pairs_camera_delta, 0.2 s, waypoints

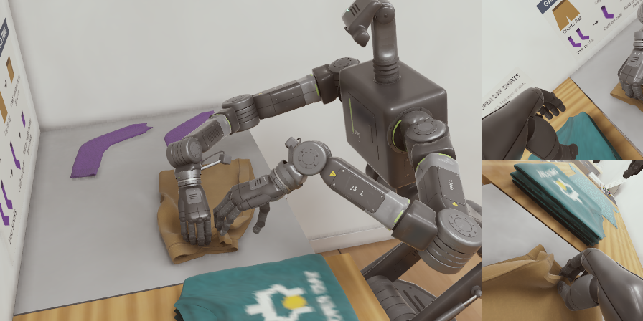R -95 197 1522, 6 87 49, 22 47 -86, 0, tips 16 49 119, 20 62 126, 4 59 124, -13 56 122, -28 57 109. L -3 139 1266, -21 85 47, 97 14 18, 59, tips 15 -10 124, 21 -84 126, 4 -84 125, -13 -84 122, -28 -86 109. Base. Camera 1746, -5 -86 -50

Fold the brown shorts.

R: position x=-1 y=+4 z=+6 rotation rx=+0.7 ry=+0.0 rz=+0.1 thumb thumb_x=+5 thumb_y=+28 thumb_z=-17 index index_x=-1 index_y=-28 index_z=-12 middle middle_x=+1 middle_y=-11 middle_z=-4 ring ring_x=+0 ring_y=-1 ring_z=+0 little little_x=+1 little_y=-1 little_z=+0 | L: position x=+0 y=+0 z=+0 grip=+1 thumb thumb_x=+0 thumb_y=+0 thumb_z=+0 index index_x=+0 index_y=+0 index_z=+0 middle middle_x=+0 middle_y=+0 middle_z=+0 ring ring_x=+0 ring_y=-1 ring_z=+0 little little_x=+0 little_y=+0 little_z=+0 | base forward=+0 left=+0 turn_left=+0.0
